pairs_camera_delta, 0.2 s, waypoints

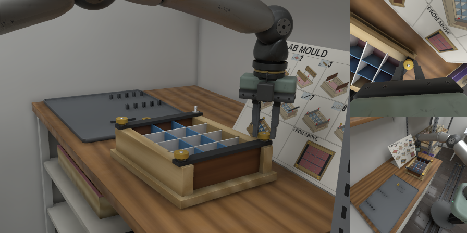R 190 33 923, -2 96 29, 94 11 -31, 25. Base. Camera 400, 2 -96 -29

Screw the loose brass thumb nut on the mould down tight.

position x=+1 y=+0 z=+0 rotation rx=-0.5 ry=+34.0 rz=+10.2 grip=-25 | base forward=+0 left=+0 turn_left=+0.0
